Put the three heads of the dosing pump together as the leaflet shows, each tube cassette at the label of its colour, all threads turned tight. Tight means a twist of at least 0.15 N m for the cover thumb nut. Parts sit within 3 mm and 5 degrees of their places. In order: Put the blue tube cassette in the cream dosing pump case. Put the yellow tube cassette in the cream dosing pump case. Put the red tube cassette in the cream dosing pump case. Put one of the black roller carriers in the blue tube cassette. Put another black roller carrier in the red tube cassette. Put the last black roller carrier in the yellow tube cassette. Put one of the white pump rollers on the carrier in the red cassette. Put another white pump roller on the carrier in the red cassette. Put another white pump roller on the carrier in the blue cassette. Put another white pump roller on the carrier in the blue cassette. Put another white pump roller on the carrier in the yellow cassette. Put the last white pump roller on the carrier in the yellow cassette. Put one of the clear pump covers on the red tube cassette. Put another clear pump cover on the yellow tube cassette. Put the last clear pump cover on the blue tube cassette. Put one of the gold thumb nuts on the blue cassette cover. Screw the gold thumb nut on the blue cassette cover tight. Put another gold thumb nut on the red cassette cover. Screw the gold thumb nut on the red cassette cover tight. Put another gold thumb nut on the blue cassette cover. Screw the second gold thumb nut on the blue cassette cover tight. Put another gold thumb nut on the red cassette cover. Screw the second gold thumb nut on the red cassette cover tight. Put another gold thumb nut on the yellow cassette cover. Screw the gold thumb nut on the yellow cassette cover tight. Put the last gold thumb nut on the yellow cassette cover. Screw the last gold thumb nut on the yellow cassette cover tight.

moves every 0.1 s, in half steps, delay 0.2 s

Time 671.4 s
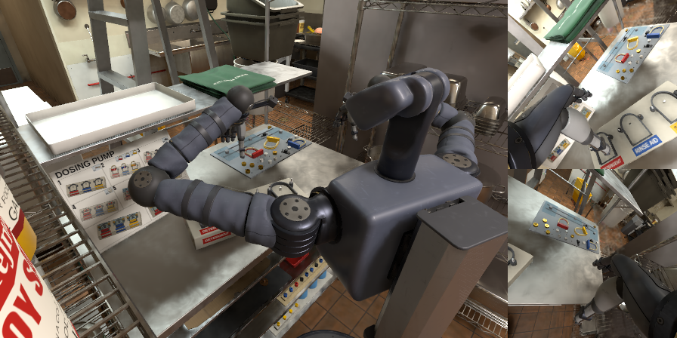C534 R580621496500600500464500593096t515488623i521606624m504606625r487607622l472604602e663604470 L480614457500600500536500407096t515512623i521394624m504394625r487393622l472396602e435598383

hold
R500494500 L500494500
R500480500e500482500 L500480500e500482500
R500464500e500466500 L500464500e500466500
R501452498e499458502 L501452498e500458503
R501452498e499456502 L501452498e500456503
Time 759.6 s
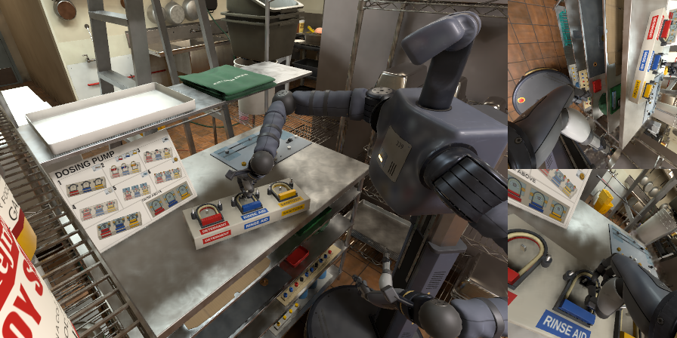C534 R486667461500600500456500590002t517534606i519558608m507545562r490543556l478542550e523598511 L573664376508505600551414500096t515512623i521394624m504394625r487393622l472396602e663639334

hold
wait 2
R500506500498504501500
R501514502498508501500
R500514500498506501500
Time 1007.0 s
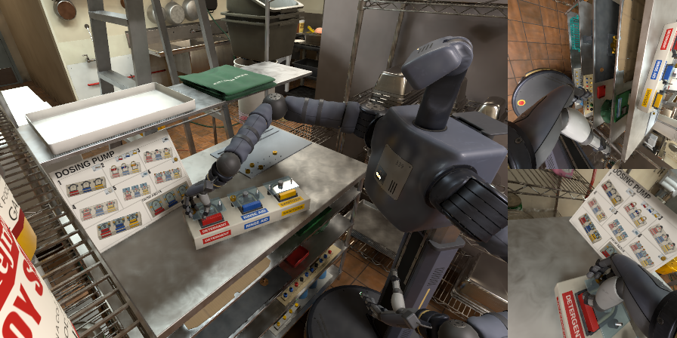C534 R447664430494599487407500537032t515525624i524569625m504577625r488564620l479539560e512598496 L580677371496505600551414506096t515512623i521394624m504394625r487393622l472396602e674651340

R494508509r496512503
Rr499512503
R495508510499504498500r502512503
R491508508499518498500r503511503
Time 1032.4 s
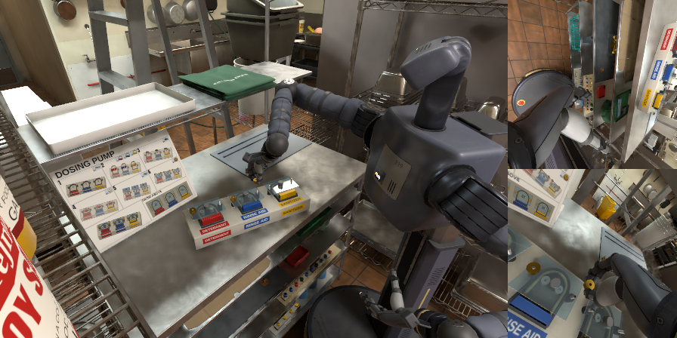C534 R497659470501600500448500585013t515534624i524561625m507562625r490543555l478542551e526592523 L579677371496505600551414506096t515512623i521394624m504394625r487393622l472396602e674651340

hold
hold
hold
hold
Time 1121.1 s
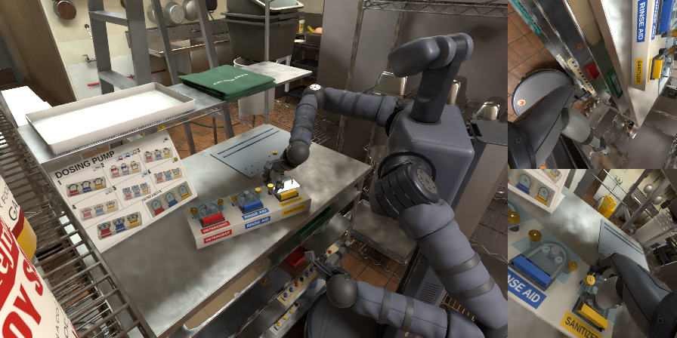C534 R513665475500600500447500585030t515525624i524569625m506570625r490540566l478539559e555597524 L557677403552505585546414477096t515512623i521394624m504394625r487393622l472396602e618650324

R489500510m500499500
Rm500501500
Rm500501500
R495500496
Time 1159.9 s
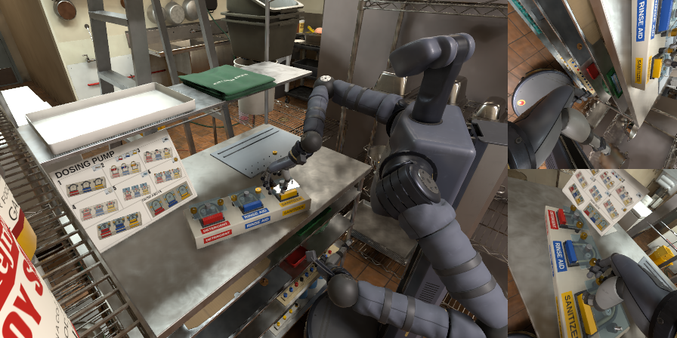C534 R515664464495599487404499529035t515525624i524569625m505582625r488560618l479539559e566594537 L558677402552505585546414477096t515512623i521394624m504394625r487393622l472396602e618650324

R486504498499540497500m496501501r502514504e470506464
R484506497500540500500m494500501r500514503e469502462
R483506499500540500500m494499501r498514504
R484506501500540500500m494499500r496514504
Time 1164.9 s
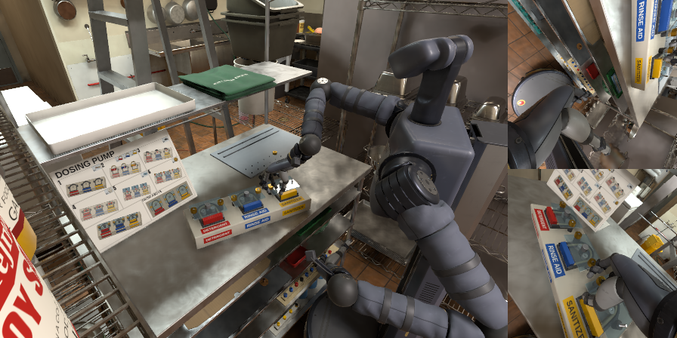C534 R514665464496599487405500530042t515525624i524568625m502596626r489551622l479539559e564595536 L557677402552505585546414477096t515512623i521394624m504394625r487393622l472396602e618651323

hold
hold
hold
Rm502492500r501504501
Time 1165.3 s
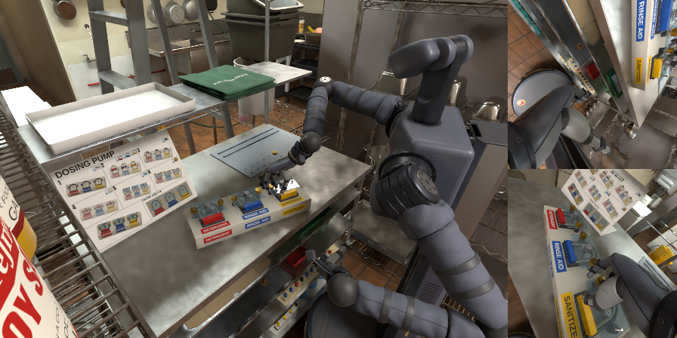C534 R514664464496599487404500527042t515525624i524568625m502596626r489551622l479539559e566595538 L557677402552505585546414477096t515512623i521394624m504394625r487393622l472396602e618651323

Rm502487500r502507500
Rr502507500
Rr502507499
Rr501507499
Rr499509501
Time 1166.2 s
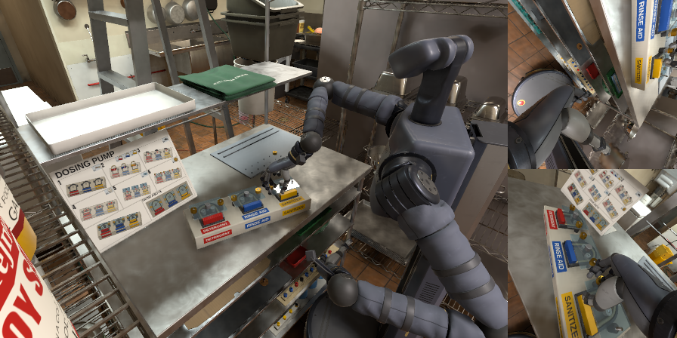C534 R515664464496599487404499527035t515525624i524568625m504583625r490557619l479539559e566595538 L557677402552505585546414477096t515512623i521394624m504394625r487393622l472396602e618651323

Rr497514504
Rr499514504
R495506506499502497500r503514504
R491506505499516497500e488498488
R487506500500530500500m499501501r504514503e475502473
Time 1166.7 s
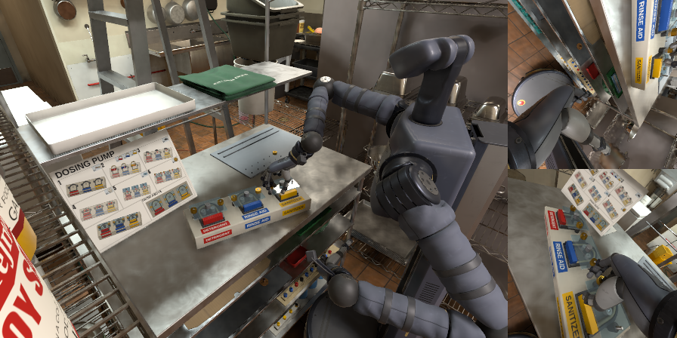C534 R515664464496599487404500528035t515525624i524568625m504583625r488559620l479539559e566595537 L558677402552505585546414477096t515512623i521394624m504394625r487393622l472396602e618651323

R484506497500538500500r504513503e470508464
R483506494500540500500m497500501r503513503e469512462
R483506494498538499500m496499501r501512504e472512461
R484508497498538499500m495498500r497511504
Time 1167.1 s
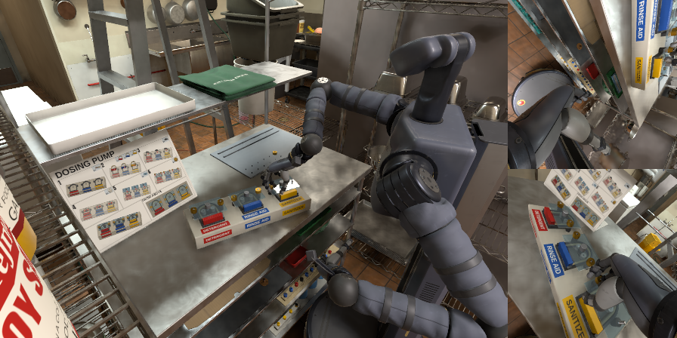C534 R514664463493599488413500549036t515525624i524568625m505584626r491560620l479539559e560595530 L558677402552505585546414477096t515512623i521394624m504394625r487393622l472396602e618650324

R484506501500540500500r496510504
R485508504500538500500m499499498r496509503
R490508507500524500500m502500498r496508503
Rm504502498r497508503
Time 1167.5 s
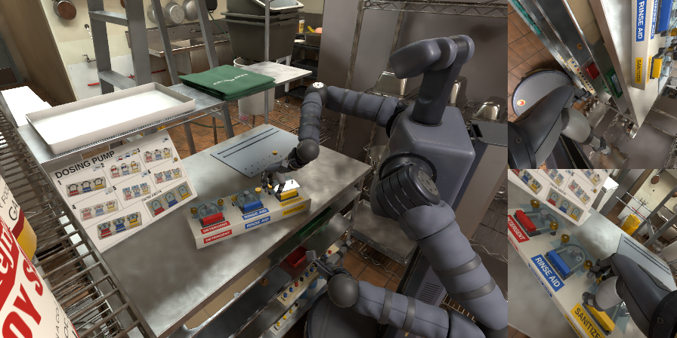C534 R510664461489599491432499573035t515525624i524568625m501581626r488561621l479539559e554598523 L557677402552505585546414477096t515512623i521394624m504394625r487393622l472396602e618651323

R501508507498502499500m505503499r500508503
Rm503502500r502508503
R499508506498504499500m499500501r503509503
R493508506498516499500r504509503
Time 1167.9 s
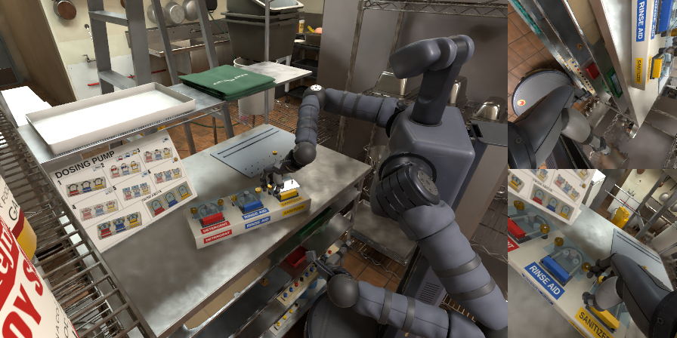C534 R510663462489599492435499576036t515525624i524568625m507584624r489560621l479539559e554598522 L557677402552505585546414477096t515512623i521394624m504394625r487393622l472396602e618651323

R488508503498530499500m498499501r503510503
R484508501500538500500m498499501r502511503
R484508501500540500500m497498501r499513503e484514468
R485508504498540499500m496497501r496514504e485510469
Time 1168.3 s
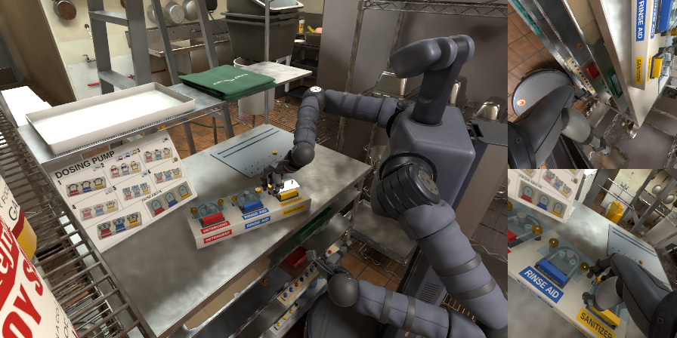C534 R508664462488599494451499587036t515525624i524568625m505584625r491560621l479539559e552600517 L557677402552505585546414477096t515512623i521394624m504394625r487393622l472396602e618651323

R486508507498536499500r495514503
R490510507500522500500m497496500r495513503
Rm499496499
R501510507497502501500m501496498r499512503
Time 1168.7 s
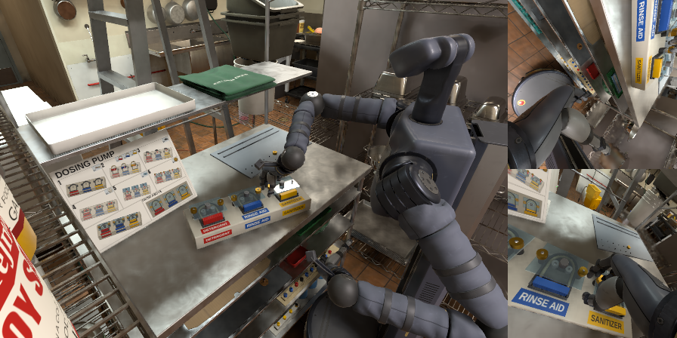C534 R505663462487599497473499596036t515525624i523568625m502583626r487562622l479539559e549602511 L557677402552505585546414477096t515512623i521394624m504394625r487393622l472396602e618650324

Rm503497497r503511503
Rm504497497r504511503
Rm501506499r501498502
Rm498515501r499493501
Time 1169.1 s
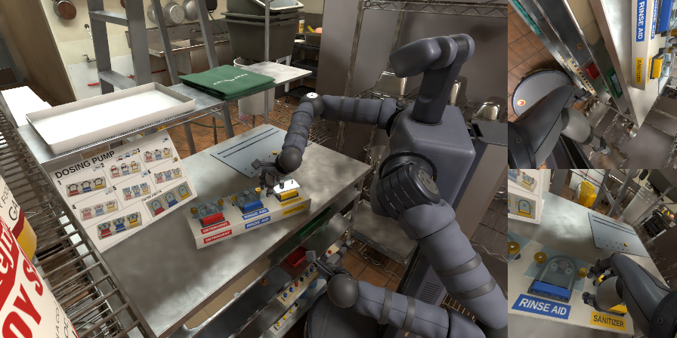C534 R506663462487599497474499597035t515525624i524568625m505581624r489562622l479539559e549602511 L557677402552505585546414477096t515512623i521394624m504394625r487393622l472396602e618650324

Rm494515501
Rm495513500
R500502500500500500500m499504500r500498500
R500502500m502499501
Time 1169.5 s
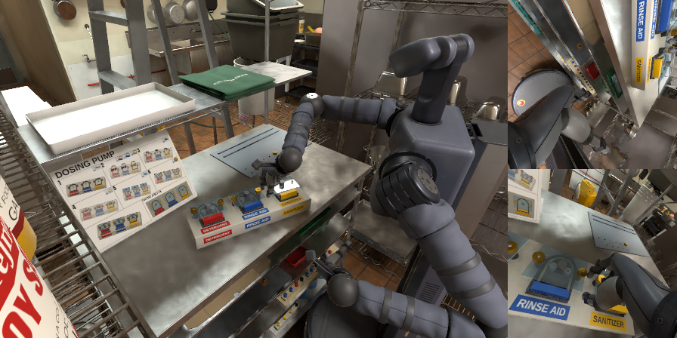C534 R506664463487599497474500597042t515525624i524568625m502596624r488554622l479539559e549602512 L557677402552505585546414477096t515512623i521394624m504394625r487393622l472396602e618650324

Rm502496501
hold
Rm501497500
Rm501496500
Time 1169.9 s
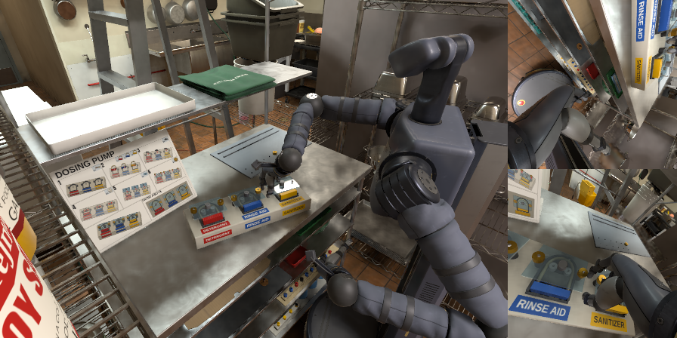C534 R506664463487599497474500597042t515525624i524568625m503596625r488553622l479539559e549603512 L557677402552505585546414477096t515512623i521394624m504394625r487393622l472396602e618650324

Rm501495500
Rm500497501
Rm500499501
R500498500m499502501
R500486500m498505501
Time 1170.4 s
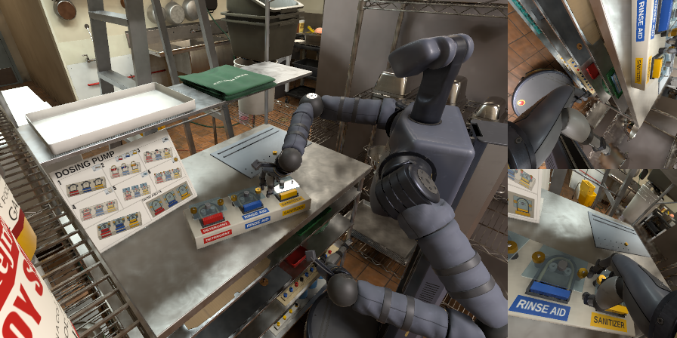C534 R506664463487599497474500597040t515525624i524568625m504592626r488553622l479539559e549602512 L557677402552505585546414477096t515512623i521394624m504394625r487393622l472396602e618650324

R500472500m498506500e500474500
R502478501m500502499e500472500 Le498500499
Rm501499499
R500500500m502498499
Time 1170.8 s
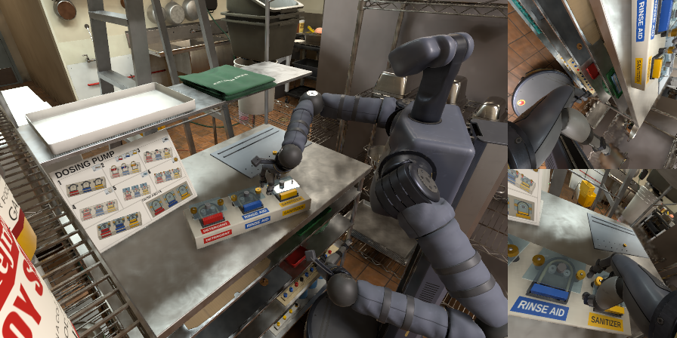C534 R506660463487599497474500597043t515525624i524568625m502597626r488553622l479539559e549598512 L557677402552505585546414477096t515512623i521394624m504394625r487393622l472396602e618650324

hold
Rm501500500
hold
R506500501500492500500
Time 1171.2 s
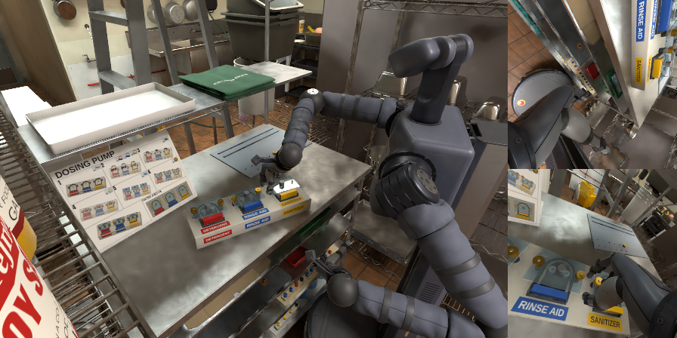C534 R506660463487599497474500597042t515525624i524568625m504596625r488553622l479539559e549598512 L557677402552505585546414477096t515512623i521394624m504394625r487393622l472396602e618650323

R513500501500478500500
R514500502500468500500
R513500501500466500500
R512500499500466500500
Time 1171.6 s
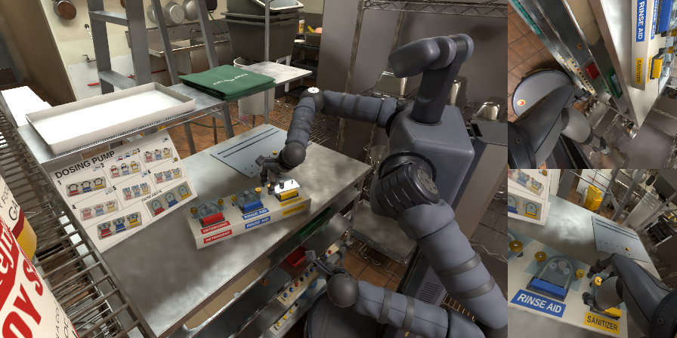C534 R508660463488599495458500591042t515525624i524568625m504596625r488553622l479539559e551597515 L557677402552505585546414477096t515512623i521394624m504394625r487393622l472396602e618650323

R511500501500466500500
R511500501500466500500e516484527
R511498501498466499500
R510498502498466499500
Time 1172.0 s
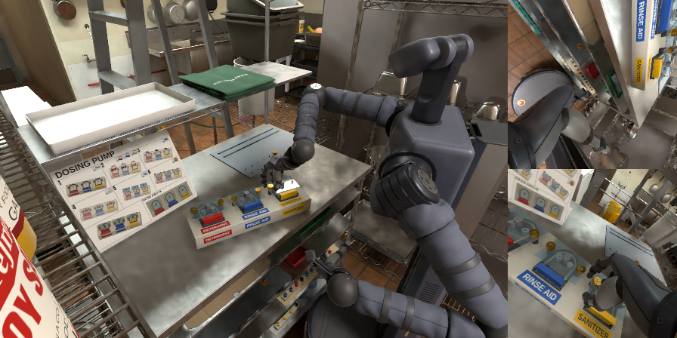C534 R510660463489599492438499579042t515525624i524568625m504596625r488553622l479539559e554595521 L557677402552505585546414477096t515512623i521394624m504394625r487393622l472396602e618650323

R511500505500466500500
R511500505500466500500
R509500504500466500500
R509500504500466500500e525488531
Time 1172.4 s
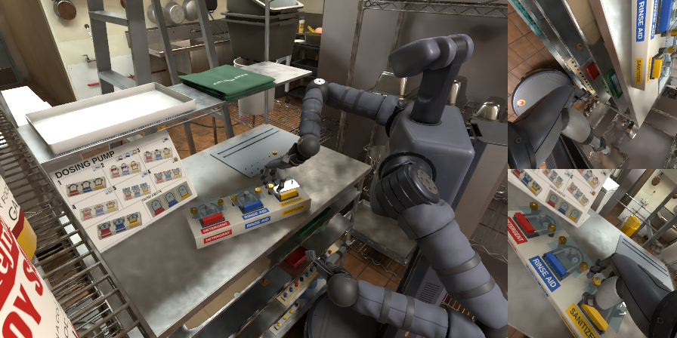C534 R513660463492599489418500557042t515525624i524568625m504596625r488553622l479539559e559593529 L557677402552505585546414477096t515512623i521394624m504394625r487393622l472396602e618650323

R508500506500466500500
R508500506500466500500
R508498506500466500500
R506498505498474499500
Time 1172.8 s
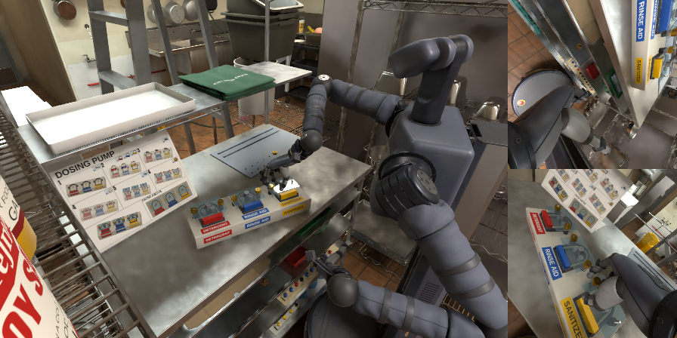C534 R514660464495599488407500537042t515525624i524568625m504596625r488553622l479539559e564592536 L557677402552505585546414477096t515512623i521394624m504394625r487393622l472396602e618651323

R503500503497488501500
hold
R500500500500500500500
R500500500
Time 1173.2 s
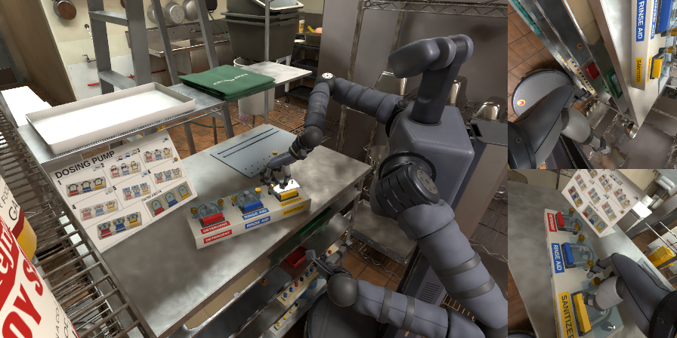C534 R515660465496599486403500526042t515525624i524568625m504596625r488553622l479539559e568592539 L557677402552505585546414477096t515512623i521394624m504394625r487393622l472396602e618651323

hold
R500506500
R500516500
R500520500
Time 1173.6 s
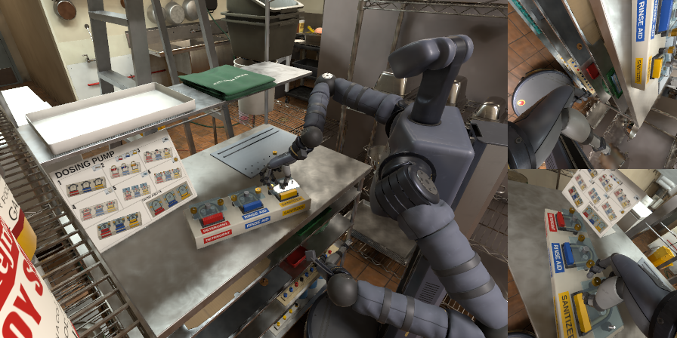C534 R515661465496599487403500526042t515525624i524568625m504596625r488553622l479539559e568592539 L557677402552505585546414477096t515512623i521394624m504394625r487393622l472396602e618651323

R500518500
R500512500
hold
hold
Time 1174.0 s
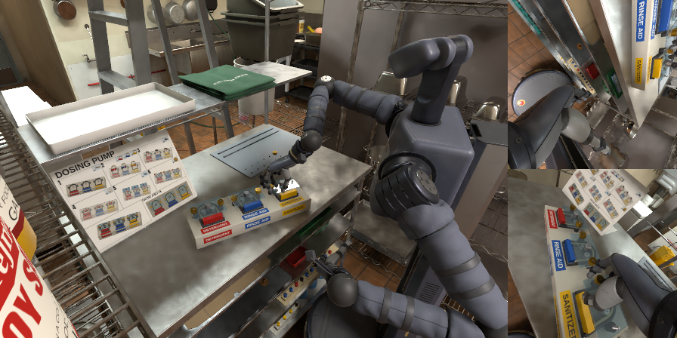C534 R515665465496599487403500526042t515525624i524568625m504596625r488553622l479539559e567595539 L557677402552505585546414477096t515512623i521394624m504394625r487393622l472396602e618651323

hold
Rm500487500r500507500
hold
Rr500507499
Rm500491499r500507499
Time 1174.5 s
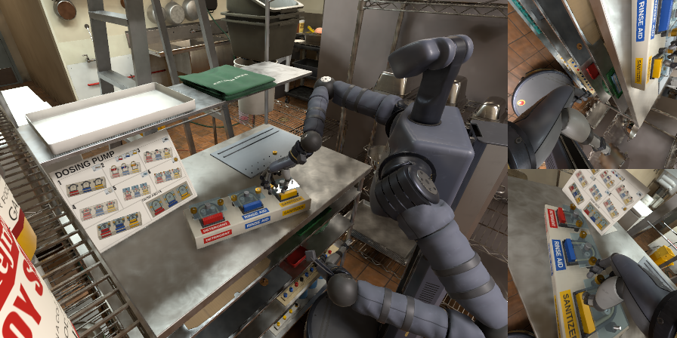C534 R515664465496599487403500526038t515525624i524568625m504588626r489555621l479539559e567595539 L557677402552505585546414477096t515512623i521394624m504394625r487393622l472396602e618651323

Rm500489499
Rr499508500
Rr498511502
Rm499492499r497514504
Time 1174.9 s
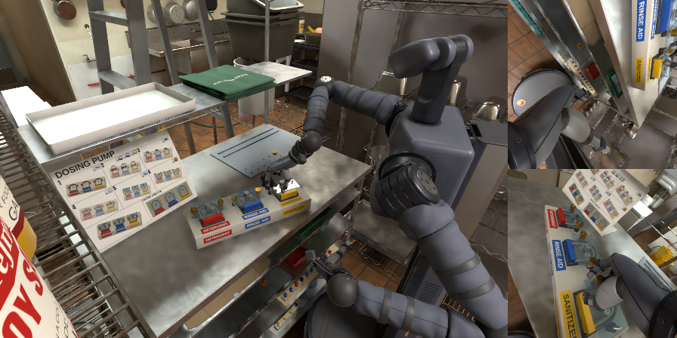C534 R515664465496599487403500526036t515525624i524568625m505584626r488557618l479539559e567595539 L557677402552505585546414477096t515512623i521394624m504394625r487393622l472396602e618651323

Rr497514504
R500502504r498514504
Rr499514504
Rr500514504
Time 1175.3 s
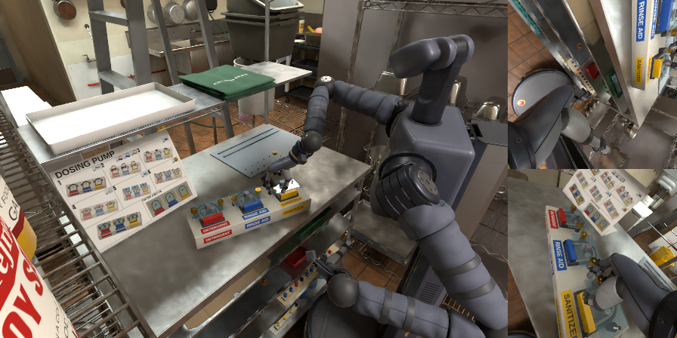C534 R515664465496599487403500525036t515525624i524568625m505584626r487560618l479539559e567595539 L557677402552505585546414477096t515512623i521394624m504394625r487393622l472396602e618651323

R498504505500504500500r501514504
R495504502500518500500r502514504e485498484
R489504499499532497500r502514504
R488504497499538497500r501514504
R488504497500540500500r500514504
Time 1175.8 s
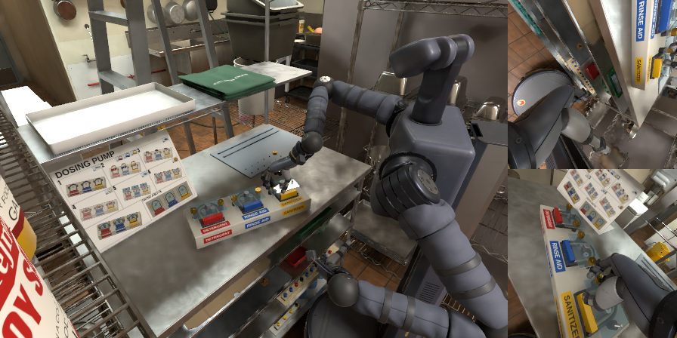C534 R514664464495599487408500540036t515525624i524568625m506584626r489561619l479539559e564595536 L557677402552505585546414477096t515512623i521394624m504394625r487393622l472396602e618650323

R486504496500540500500r499514504
R486504498500540500500r498514504e472506461
R485504500500540500500
R486504502500538500500r499514503
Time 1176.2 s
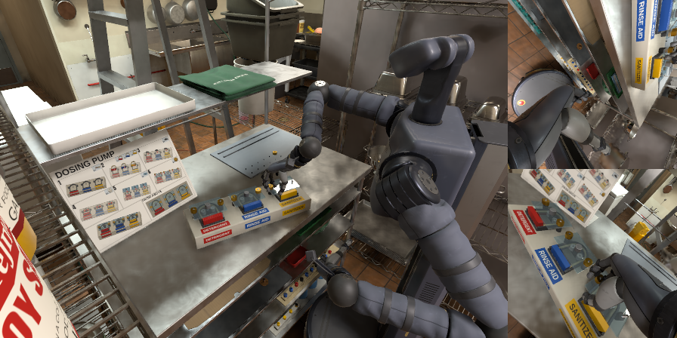C534 R512664463491599490424500565035t515525624i524568625m507582626r487562619l479539559e558596528 L557677402552505585546414477096t515512623i521394624m504394625r487393622l472396602e618651323

R489504504499526502500r501515503
Rr503515503
hold
Rr503514503
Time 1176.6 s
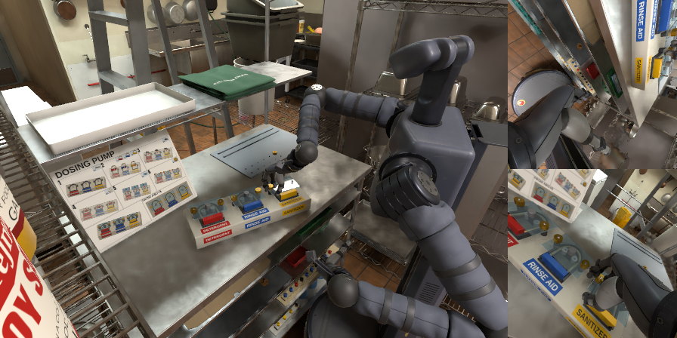C534 R511664462489599491434500575033t515525624i524568625m507578625r486564620l479539559e555598523 L557677402552505585546414477096t515512623i521394624m504394625r487393622l472396602e618651323

R492504507498502499500r504514503
R488504508498516499500
R484506506500532500500
R480506506500540500500r504514503
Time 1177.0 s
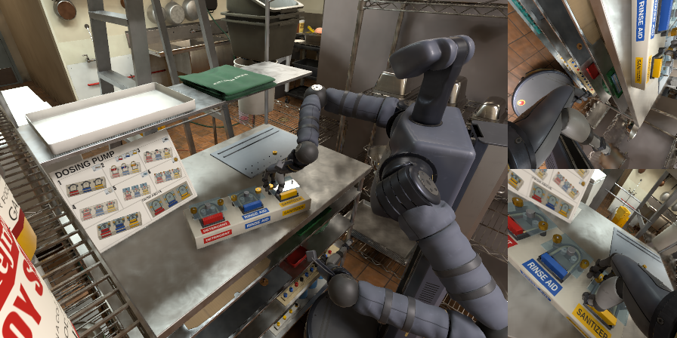C534 R511664462489599492440500580033t515525624i524568625m508578625r487564620l479539559e554599522 L558677402552505585546414477096t515512623i521394624m504394625r487393622l472396602e618651323

R479506508500540500500
R481506509500540500500e486510472
R482506510500538500500
R484506510499524502500
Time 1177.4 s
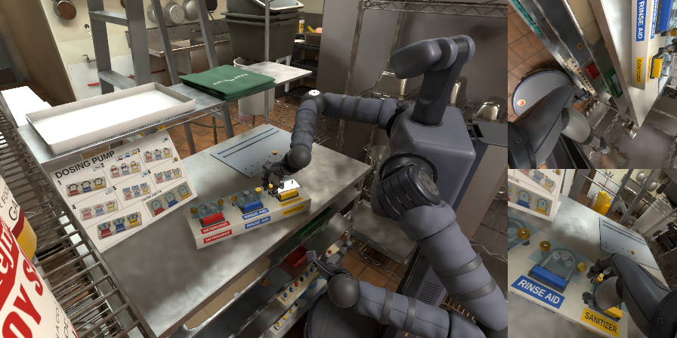C534 R509664462488599495463500593033t515525624i524568625m509578625r487565620l479539559e550601515 L558677402552505585546414477096t515512623i521394624m504394625r487393622l472396602e618651323

Rr504512503
Rr504510503
Rr504509503
R491506509500504500500r504508503
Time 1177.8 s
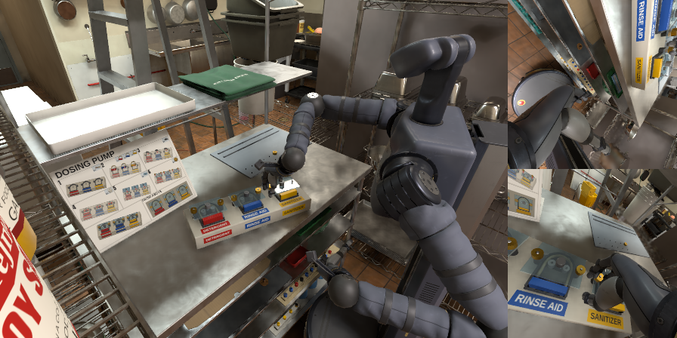C534 R508664462487599497473500596033t515525624i524568625m509577625r487566621l479539559e549602512 L558677402552505585546414477096t515512623i521394624m504394625r487393622l472396602e618651323

R488506512500518500500e495496491
R483506512499532502500e494488480
R483506514499538502500e492500479
R483506514499538502500r504509503e494516484
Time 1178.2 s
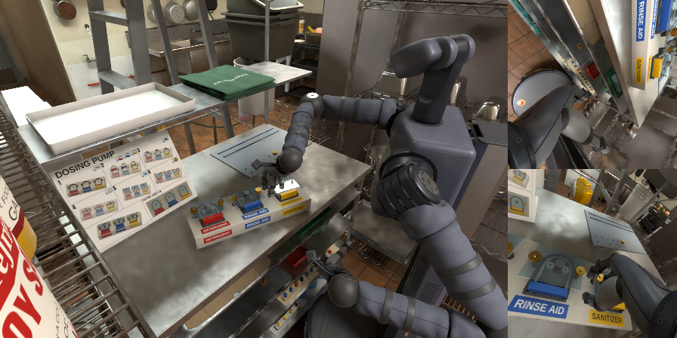C534 R507664463487599498485500599032t515525624i524568625m509576625r486566621l479539559e548601509 L558677402552505585546414477096t515512623i521394624m504394625r487393622l472396602e618651323

R487506514499524502500e497518492 Le499500502
Rr504506502
Rr504504502
Rr504502501
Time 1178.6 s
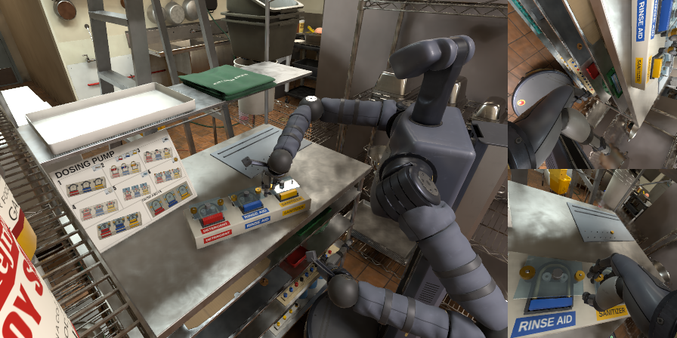C534 R505664463487599500502500600032t515525624i524568625m509575625r485568622l479539559e547603506 L557677402552505585546414477096t515512623i521394624m504394625r487393622l472396602e618650324

Rm500503499r504495501
Rm502514501r503494501
Rm503515502
Rm504515502r500498501
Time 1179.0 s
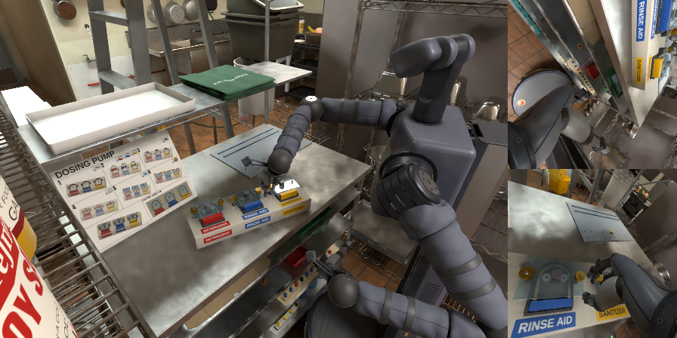C534 R505664464487599501502500600031t515525624i524568625m509573624r488562622l479539559e547603506 L557677402552505585546414477096t515512623i521394624m504394625r487393622l472396602e618651324

Rm503515500r501498501
Rm501512498r501498501
Rm499507499r501498500
Rm499501499r501497500
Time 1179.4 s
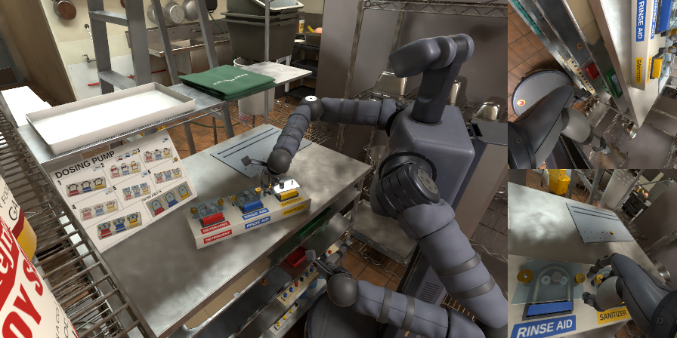C534 R505664465487599501502500600042t515525624i524568625m513595626r489556623l479539559e547603507 L557677402552505585546414477096t515512623i521394624m504394625r487393622l472396602e618651324

Rm499498500r501497500
Rr501497500
Rr500497500
Rm498500500r500498500
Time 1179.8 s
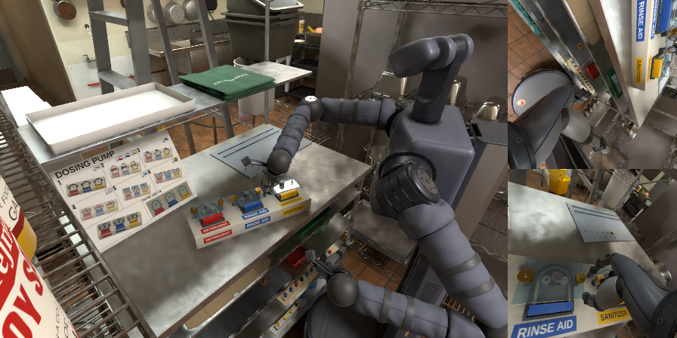C534 R504665465486599500502500600042t515525624i524568625m512596625r490552622l479539559e547604507 L557677402552505585546414477096t515512623i521394624m504394625r487393622l472396602e618650324

Rm495500500
R500498500m494500500
R500484500
R500470500m497500500
R500478500
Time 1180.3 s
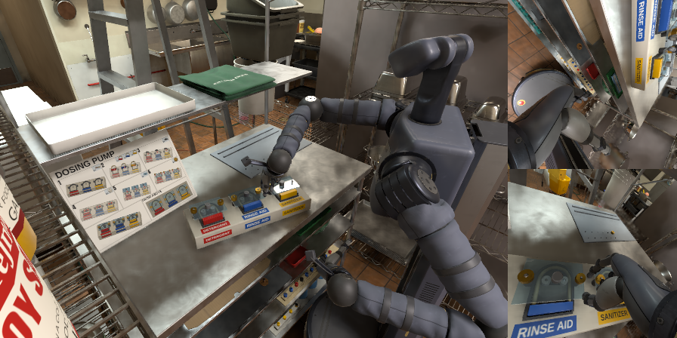C534 R504663465486599500502500600042t515525624i524568625m506596625r490551622l479539559e547603507 L557677402552505585546414477096t515512623i521394624m504394625r487393622l472396602e618650324

hold
R500500500
hold
R500498500i500501500m502495500r499490490
R500486500m502488500r500482463
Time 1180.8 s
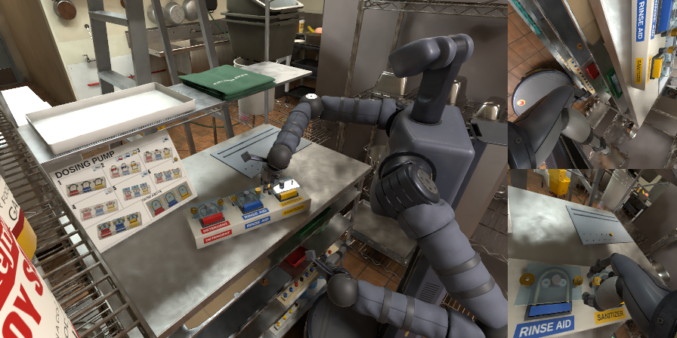C534 R504660465486599500502500600042t515525624i524568625m504596625r490550622l479539559e548602507 L557677402552505585546414477096t515512623i521394624m504394625r487393622l472396602e618650324

R502476505m501488500r500492446
R505486528500498500500m500488500e509474524
R509500557500494500500m500488500e521478551
R513510583501490498500m500488500e534486575
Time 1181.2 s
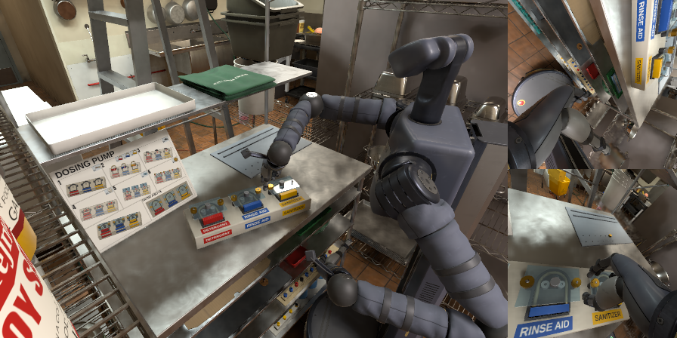C534 R505657469486599500501500600035t515525624i524569625m506581625r490539568l478539559e548598510 L557677402552505585546414477096t515512623i521394624m504394625r487393622l472396602e618650324

R515516597500486496500t500502500i500498500m501500500e544494586
R515516601500486496500t501514497i499493499m500498499r500501498l501500498e549494584
R517520602500486496500t500501500i500499500m500499500r500501500l501500500e557496583
R515520601500488496500t501508498i500497499m500491499r500500498l500500499e561498578
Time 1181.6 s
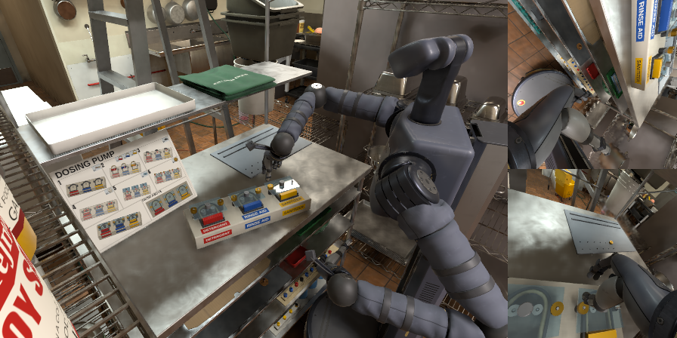C534 R508661490489599499491500600023t516532623i523565625m506575625r490540565l479539558e557596527 L557677402552505585546414477096t515512623i521394624m504394625r487393622l472396602e618650324

R515520601502488495500t499492502i501504501m500496501r500500501l500500501e561500569
R515520601502486495500t500493501e565496565
R515522601502486496500e567498559
R515522601502488496500t500497500e566504552
